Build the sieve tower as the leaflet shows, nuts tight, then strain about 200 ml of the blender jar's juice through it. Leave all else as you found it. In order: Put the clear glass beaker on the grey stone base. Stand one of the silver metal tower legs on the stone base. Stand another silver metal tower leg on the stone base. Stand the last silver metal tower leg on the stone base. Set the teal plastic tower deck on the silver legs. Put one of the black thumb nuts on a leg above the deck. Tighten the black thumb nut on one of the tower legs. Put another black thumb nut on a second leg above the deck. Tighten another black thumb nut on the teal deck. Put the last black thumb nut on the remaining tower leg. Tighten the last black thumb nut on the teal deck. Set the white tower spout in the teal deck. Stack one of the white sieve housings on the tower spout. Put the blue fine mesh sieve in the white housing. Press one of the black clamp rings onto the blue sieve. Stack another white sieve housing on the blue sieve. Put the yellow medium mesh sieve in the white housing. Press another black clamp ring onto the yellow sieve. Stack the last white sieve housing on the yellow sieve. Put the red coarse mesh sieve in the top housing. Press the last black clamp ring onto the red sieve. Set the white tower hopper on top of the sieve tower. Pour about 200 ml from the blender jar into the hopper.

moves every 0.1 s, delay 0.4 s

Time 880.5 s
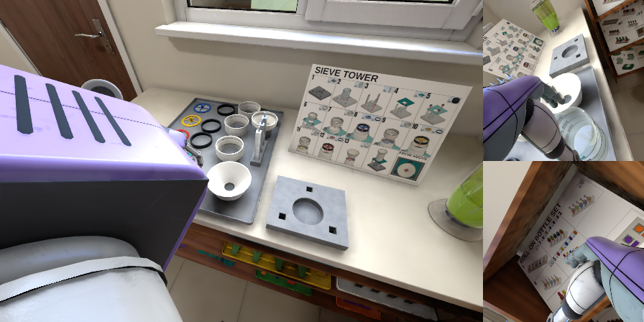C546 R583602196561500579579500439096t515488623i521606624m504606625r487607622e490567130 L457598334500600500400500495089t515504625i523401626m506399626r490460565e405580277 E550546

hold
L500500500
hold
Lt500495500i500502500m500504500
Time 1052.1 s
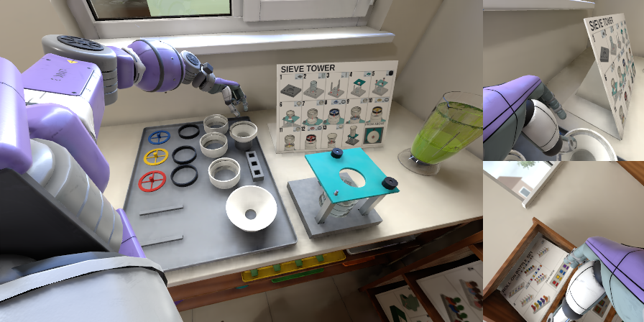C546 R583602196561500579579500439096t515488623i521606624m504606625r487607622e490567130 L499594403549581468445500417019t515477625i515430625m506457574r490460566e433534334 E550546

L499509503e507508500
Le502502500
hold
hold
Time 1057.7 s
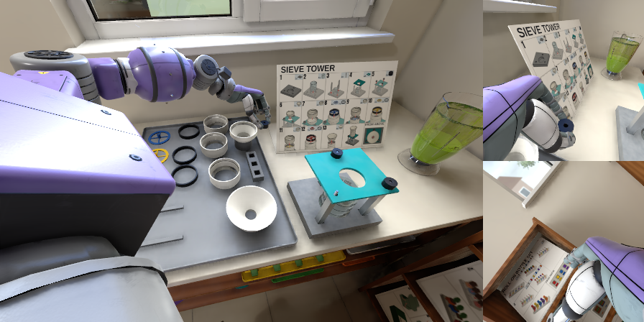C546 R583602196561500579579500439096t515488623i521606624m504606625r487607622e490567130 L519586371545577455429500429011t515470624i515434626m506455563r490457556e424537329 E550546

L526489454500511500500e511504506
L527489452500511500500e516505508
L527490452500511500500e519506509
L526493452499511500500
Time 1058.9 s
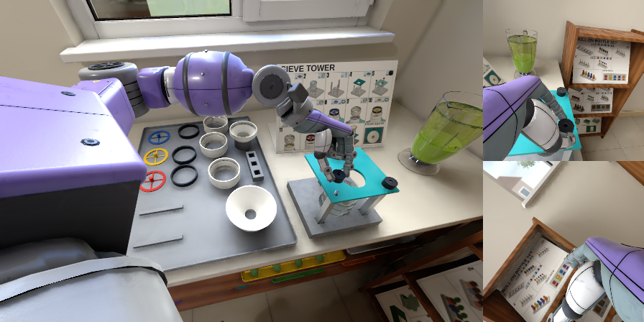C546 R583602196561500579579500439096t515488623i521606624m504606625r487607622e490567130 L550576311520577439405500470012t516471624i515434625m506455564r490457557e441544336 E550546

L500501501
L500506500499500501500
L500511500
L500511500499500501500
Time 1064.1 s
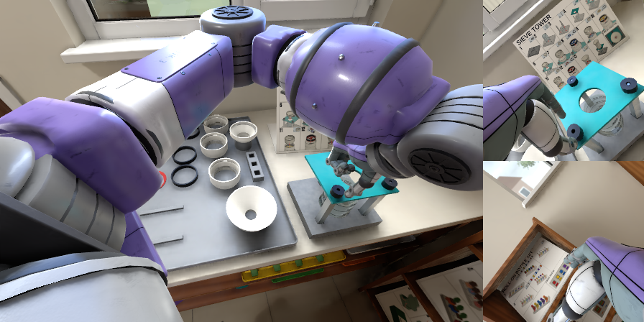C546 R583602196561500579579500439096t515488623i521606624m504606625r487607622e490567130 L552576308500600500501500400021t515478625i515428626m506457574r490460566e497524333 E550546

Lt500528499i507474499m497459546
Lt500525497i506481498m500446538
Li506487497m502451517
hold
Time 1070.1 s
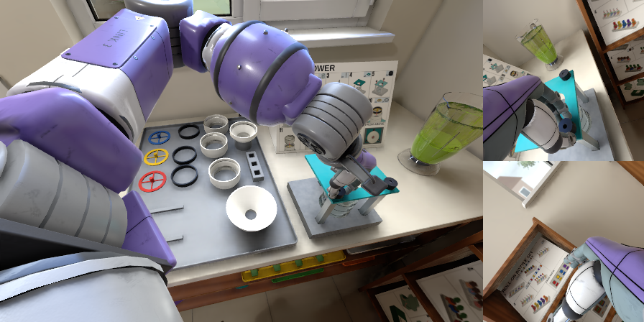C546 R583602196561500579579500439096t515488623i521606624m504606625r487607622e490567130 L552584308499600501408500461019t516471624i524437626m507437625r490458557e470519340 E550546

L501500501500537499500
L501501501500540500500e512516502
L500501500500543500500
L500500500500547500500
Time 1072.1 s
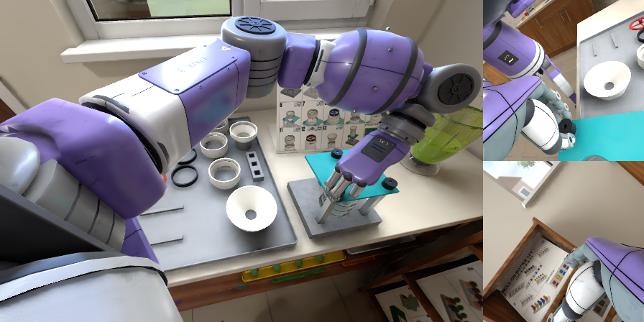C546 R583602196561500579579500439096t515488623i521606624m504606625r487607622e490567130 L552584308500600500582500558020t515472624i524437626m507437625r490457556e504527330 E550546

L500501500500457500500i500498500m500499500
L499501501500448500500t500501500i500498500m500498500e463500517
L500500501500445500500t500502500i500497500m500498500
L500499500500444500500t500503500m500497500e452498515
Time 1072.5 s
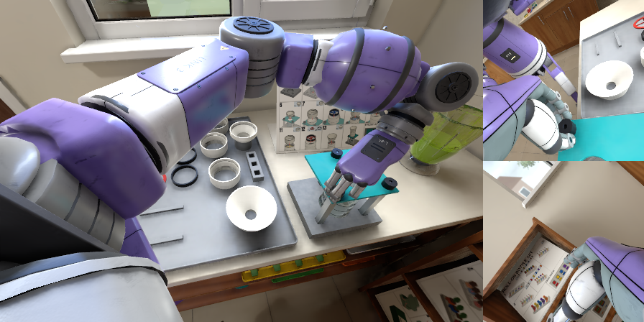C546 R583602196561500579579500439096t515488623i521606624m504606625r487607622e490567130 L552584308501600500572499570022t515473624i524436626m507436626r490457556e501527331 E550546

L500499500499444499500t500501500i500498500
L500499500499446499500i500498500m500497500r500502505e451493508
L500499500499446499500r500501505
L500500499500450499500r500501505e464484501
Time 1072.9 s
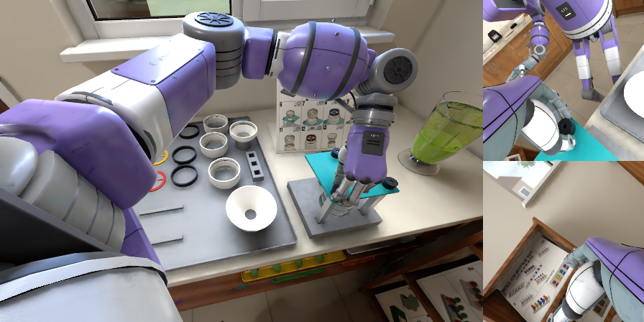C546 R583602196561500579579500439096t515488623i521606624m504606625r487607622e490567129 L552584308500600501510499599026t515474624i524434626m507434626r490457556e489527336 E550546

Re499500500 L499500500500455499500r500501505e474479498
L500499500500459499500r500501505
L500500499499463500500e492479496
L500499499499466500500
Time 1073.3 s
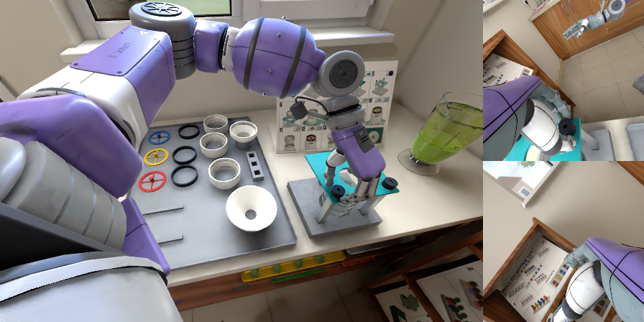C546 R583602196561500579579500439096t515488623i521606624m504606625r487607622e490567130 L552584308499600501436499577029t515475624i524432626m507431626r490459560e469524340 E550546

L500500499500466500500
L500500500500463500500
L501499500500460499500
L501500500500456499500e524499500
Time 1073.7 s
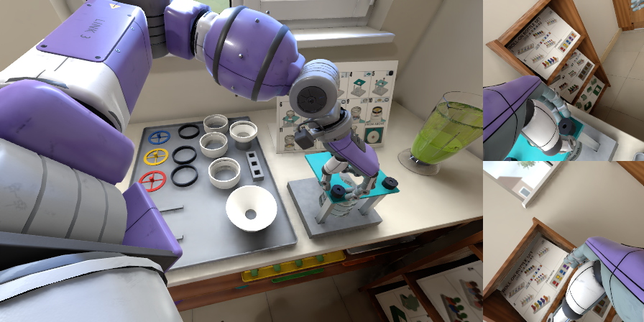C546 R583602196561500579579500439096t515488623i521606624m504606625r487607622e490567130 L551583308500600500404499528029t515475624i524431626m507431626r490460566e461515339 E550546

L501500500500450500500
L501500501500446500500e550493493
L501500500501444500500
L500500500501445501500e557498484
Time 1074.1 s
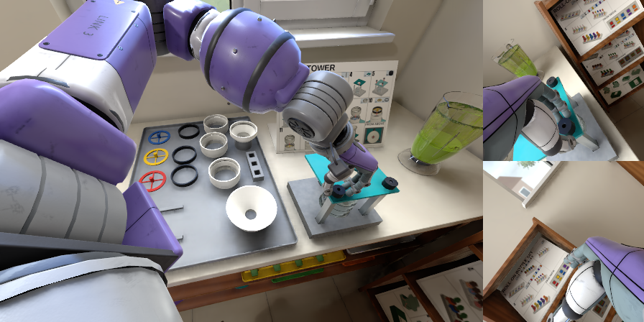C546 R583602196561500579579500439096t515488623i521606624m504606625r487607622e490567130 L551583308500600500404500473029t515475624i524431626m507431626r490460566e464514339 E550546

L500500500500444501500
L500500499500454501500e539504485
L500501499500476501500
hold
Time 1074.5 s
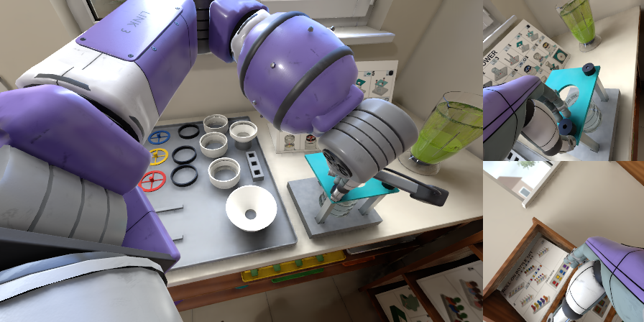C546 R583602196561500579579500439096t515488623i521606624m504606625r487607622e490567130 L552583308501600500450500413029t515475624i524431626m507431626r490460566e483512336 E550546

L499500500500499500500
hold
hold
Lt500495500i500506500m500506500
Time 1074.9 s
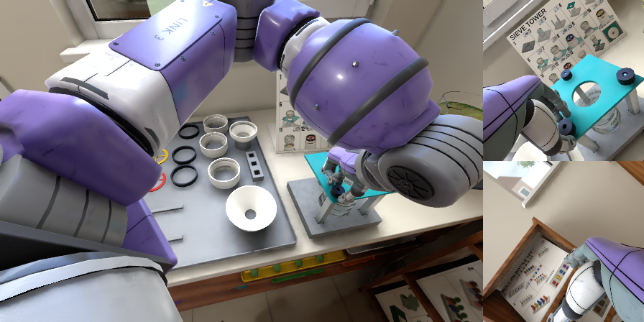C546 R583602196561500579579500439096t515488623i521606624m504606625r487607622e490567130 L552583308501600500500500400029t515475624i524431626m507431626r490460566e498513331 E550546

L500500500500501500500
L500500500500502500500i500507499m500506499
L500500500500502500500t500501500i499502499
L500500500500502500500t501495499i499503499
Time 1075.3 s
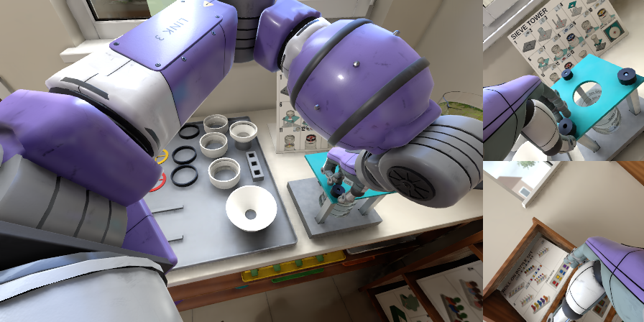C546 R583602196561500579579500439096t515488623i521606624m504606625r487607622e490567130 L552583308501600500501500400027t515474624i524433626m507432626r490460566e499513330 E550546

L500500500500505500500t501490498i499504499m499504499r500500498
L500500500500523500500t501487496i499506498m499505498r500500497e482494507
L500500501500543500500t501488497
L499500500500553500500i499507498m500506498r500500497
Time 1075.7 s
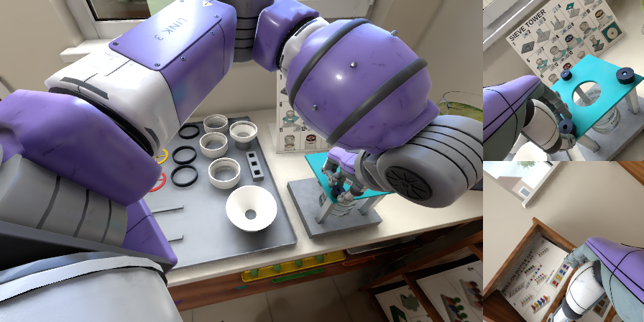C546 R583602196561500579579500439096t515488623i521606624m504606625r487607622e490567130 L552583308501600500498500400022t515473625i524437625m507436625r490460566e498513331 E550546

L499500500500556500500r500500497e445503515
L500500500500555500500m500505498
L500500500500555500500t500488497r500500497e448503507
L499500500499549500500
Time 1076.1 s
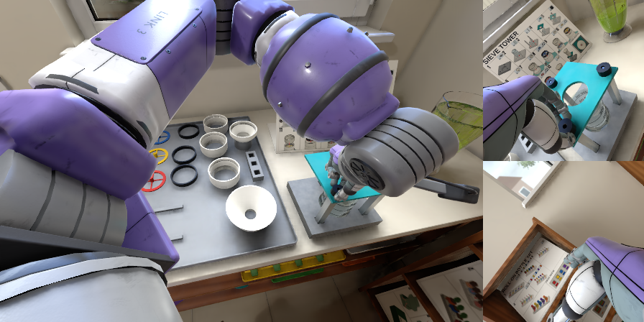C546 R583602196561500579579500439096t515488623i521606624m504606625r487607622e490567130 L552583308500600500456500410019t515471624i524437625m506437625r490460563e491511334 E550546

L499500500499543500500e476495499
L500500500499540499500r500499498
L501500501499536499500
L501500501500534500500e499509502
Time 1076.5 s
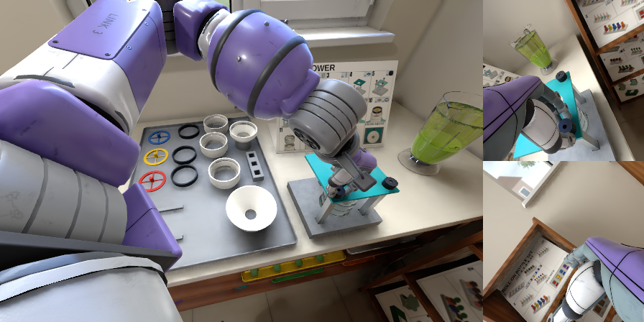C546 R583602196561500579579500439096t515488623i521606624m504606625r487607622e490567130 L551583308499600501405500469019t515471624i524437625m506437625r490460559e469513338 E550546

L501500501501534500500t500488497r500499499
L500500500500537500500
L500500500500539500500
L500500500500543500500
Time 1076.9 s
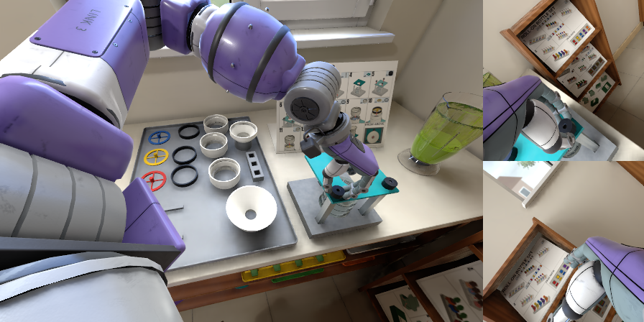C546 R583602196561500579579500439096t515488623i521606624m504606625r487607622e490567130 L551584308500600500403500525019t515471624i524437625m506437625r490459557e462512338 E550546

L500500500500548500500e532514500
L500500499499552500500
L500500499500556500500e549505492
L501500500500555500500
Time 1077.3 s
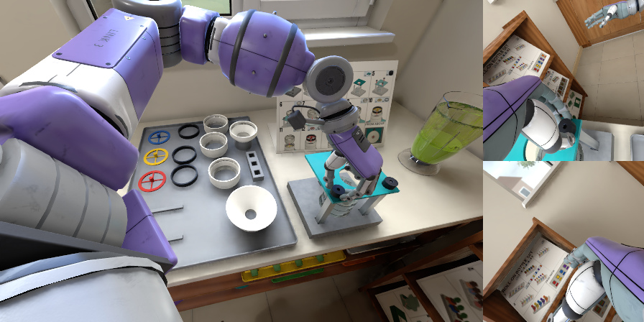C546 R583602196561500579579500439096t515488623i521606624m504606625r487607622e490567130 L552583308500600501431499572019t515471624i524437625m506437625r490458556e465519340 E550546

L501500500501555500500
L500501499501555500500e545501483
L500500500501556500500
L500500501501546500500e532495484
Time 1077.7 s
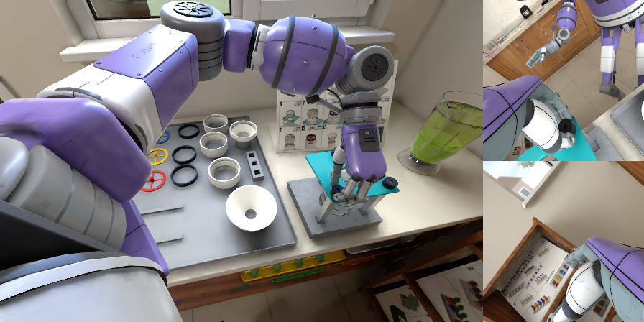C546 R583602196561500579579500439096t515488623i521606624m504606625r487607622e490567130 L552584308500600500502500600019t515471624i524437625m506437625r490458556e481525339 E550546

L500500500501525500500
L500500501502508500500
hold
hold
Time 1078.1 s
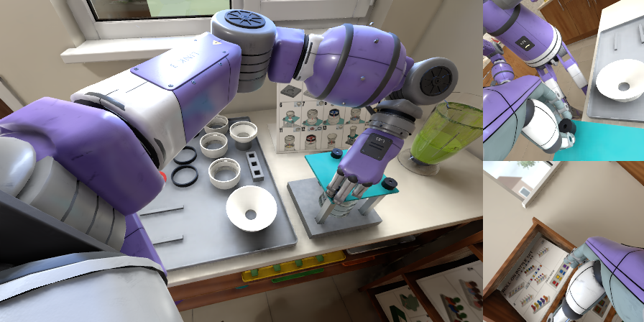C546 R583603196561500579579500439096t515488623i521606624m504606625r487607622e490567130 L552584308500600499573501569019t515471624i524437625m506437625r490458556e500526332 E550546

L500500500
Lt499490497i499505499m500504499r500499500
Lt500496499i500502500m500502500
L500500500500498500500t500501500i500499500m500499500r500501500
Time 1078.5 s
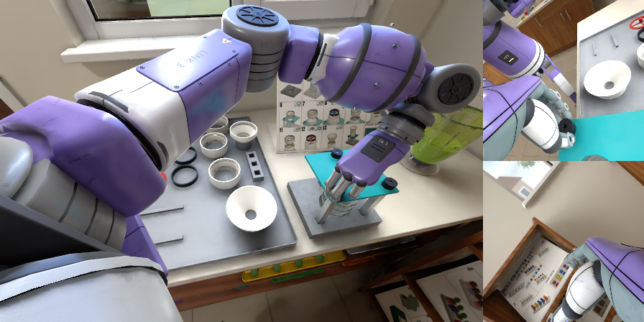C546 R583602196561500579579500439096t515488623i521606624m504606625r487607622e490567130 L552584308500600500581500558019t515471624i524437625m506437625r490458556e504524329 E550546

L500500500500481500500r500501500
L500500500500459500500t500502500i500498500m500498500
L499500501500448500500t500502500i500498500m500498500e464500517
L499500501500445500500t500503500i500497500m500497500
